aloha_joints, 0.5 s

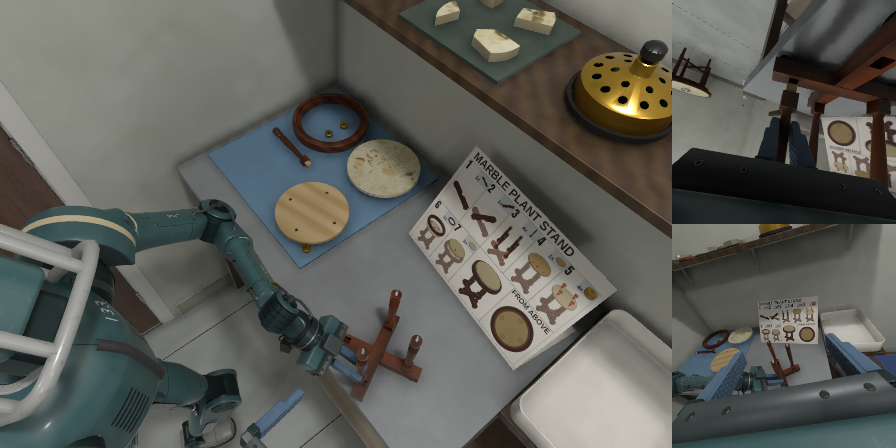R joints 49 58 -7 142 -107 73 31, 407 -175 442, 78 55 -29, 58 -82 1, 110. L joints 44 30 -67 112 20 -55 39, 495 -14 108, 64 -51 -57, 62 78 1, 14. Torso joints 403. Base. Camera 395 -286 1073, 12 54 -83, 98 -22 -1
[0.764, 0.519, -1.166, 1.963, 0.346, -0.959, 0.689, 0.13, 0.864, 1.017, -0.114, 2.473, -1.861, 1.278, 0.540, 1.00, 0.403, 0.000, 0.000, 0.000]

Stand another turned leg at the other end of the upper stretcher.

[0.752, 0.516, -1.168, 1.947, 0.327, -0.938, 0.688, 0.00, 0.864, 1.017, -0.114, 2.473, -1.861, 1.278, 0.540, 1.00, 0.403, 0.000, 0.000, 0.000]
